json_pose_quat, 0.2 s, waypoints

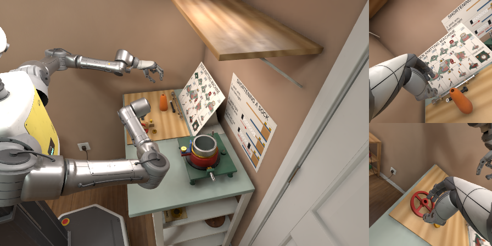R 466 263 90, 2 2 -100, 4 100 2, 43, tips 14 21 134, 26 80 135, 7 80 135, -10 43 72. L 644 492 218, 41 -7 -91, -89 17 -42, 30, tips 15 -28 134, 26 -74 136, 7 -74 135, -11 -44 71. Base. Camera 345 -651 898, 30 69 -66, 93 -37 4
{"right": {"position": [0.466, 0.263, 0.090], "rotation": [0.012, 0.020, 1.000, 0.011], "gripper": 0.043, "thumb": [0.014, 0.021, 0.134], "index": [0.026, 0.080, 0.135], "middle": [0.007, 0.080, 0.135], "ring": [-0.010, 0.043, 0.072]}, "left": {"position": [0.644, 0.492, 0.218], "rotation": [0.141, -0.622, 0.753, -0.162], "gripper": 0.030, "thumb": [0.015, -0.028, 0.134], "index": [0.026, -0.074, 0.136], "middle": [0.007, -0.074, 0.135], "ring": [-0.011, -0.044, 0.071]}, "base": [0.000, 0.000, 0.000]}

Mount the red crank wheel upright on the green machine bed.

{"right": {"position": [0.472, 0.301, 0.084], "rotation": [0.001, -0.024, 1.000, 0.002], "thumb": [0.013, 0.021, 0.134]}, "left": {"position": [0.645, 0.502, 0.217], "rotation": [0.145, -0.639, 0.738, -0.162], "gripper": 0.031, "middle": [0.006, -0.074, 0.135]}}
